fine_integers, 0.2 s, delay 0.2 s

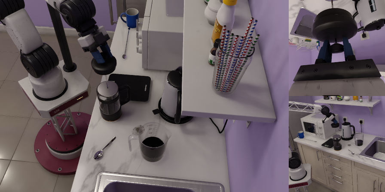R 566 105 364, 54 10 -83, -19 98 0, 31. Camera 1269 -273 1081, -49 40 -77, 63 78 0
56553,10499,36427,-2456,25453,704,3053

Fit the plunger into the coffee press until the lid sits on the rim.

56525,10445,29873,-2459,25466,704,9
